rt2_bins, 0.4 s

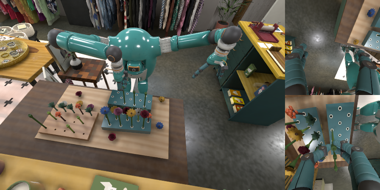R 418 -82 230, -1 9 -100, -97 23 3, 4, tips 0 -11 145, 12 9 146, -12 10 147. L 426 395 324, 0 0 -100, 0 -100 0, 126, tips 0 75 145, 12 -74 147, -12 -74 147. Base. Camera 933 -30 823, -61 8 -79, 7 100 5

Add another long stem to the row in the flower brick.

0 127 129 116 130 128 128 255 128 126 129 128 129 129 128 130 129 128 128 128 128 128 128 0 128 128 128 128 128 128 128 128 128 128 128 128
